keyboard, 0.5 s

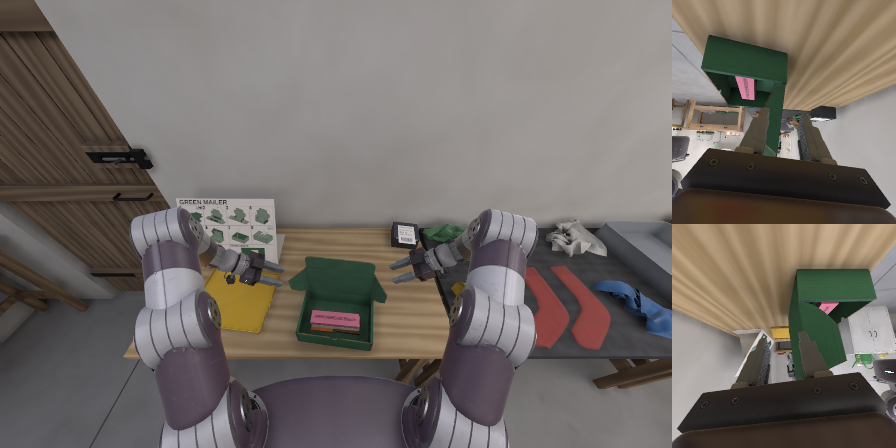R 207 665 446, -77 64 5, 2 10 -99, 41. L -196 667 435, 77 63 9, -3 -11 99, 41. Base. Camera 847, 0 69 72, 100 0 0

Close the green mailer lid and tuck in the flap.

R> d1 s1 L> r1 s1
